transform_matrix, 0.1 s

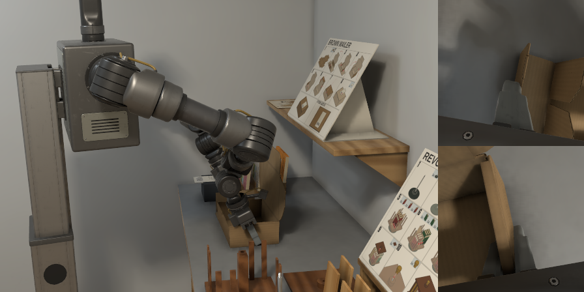R 488 -95 20, 41 -7 -91, -17 -99 0, 9. L 543 240 68, 40 -29 -87, -16 -95 25, 0. Base. Camera -111 -1597 711, 30 93 -23, 95 -31 -3
right matrix: 0.899 -0.167 0.405 0.488 -0.151 -0.986 -0.072 -0.095 0.412 0.004 -0.911 0.020; gripper: 0.009
left matrix: 0.900 -0.161 0.405 0.543 -0.038 -0.955 -0.295 0.240 0.434 0.250 -0.866 0.068; gripper: 0.000
base: 0.000 0.000 0.000

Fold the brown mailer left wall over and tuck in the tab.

right matrix: 0.877 -0.167 0.451 0.491 -0.147 -0.986 -0.077 -0.096 0.457 0.001 -0.889 0.008; gripper: 0.000
left matrix: 0.908 -0.155 0.389 0.544 0.012 -0.919 -0.395 0.226 0.419 0.363 -0.832 0.054
